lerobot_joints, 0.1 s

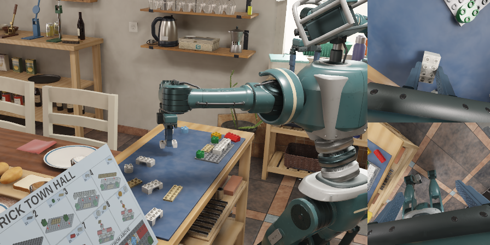R joints 131 43 -94 117 -52 98 -104, 323 -141 317, 0 0 -100, 0 -100 0, 110. L joints 106 79 -116 105 -90 80 -81, 400 423 66, 0 0 -100, -96 28 0, 31. Torso joints 381. Base. Camera -1013 1104 722, 83 -44 -35, -46 -89 2
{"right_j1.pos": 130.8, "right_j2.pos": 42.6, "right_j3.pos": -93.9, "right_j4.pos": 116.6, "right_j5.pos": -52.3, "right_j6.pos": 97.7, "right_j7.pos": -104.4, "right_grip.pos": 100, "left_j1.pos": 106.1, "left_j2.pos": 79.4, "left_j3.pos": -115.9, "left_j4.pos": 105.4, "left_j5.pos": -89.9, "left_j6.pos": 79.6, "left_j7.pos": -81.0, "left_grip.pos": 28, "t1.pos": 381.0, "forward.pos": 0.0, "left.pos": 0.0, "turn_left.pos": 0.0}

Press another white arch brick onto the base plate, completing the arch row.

{"right_j1.pos": 130.8, "right_j2.pos": 42.6, "right_j3.pos": -93.9, "right_j4.pos": 116.6, "right_j5.pos": -52.4, "right_j6.pos": 97.6, "right_j7.pos": -104.4, "right_grip.pos": 100, "left_j1.pos": 106.0, "left_j2.pos": 82.6, "left_j3.pos": -114.5, "left_j4.pos": 119.5, "left_j5.pos": -92.1, "left_j6.pos": 81.3, "left_j7.pos": -48.9, "left_grip.pos": 0, "t1.pos": 381.0, "forward.pos": 0.1, "left.pos": 0.0, "turn_left.pos": 0.0}
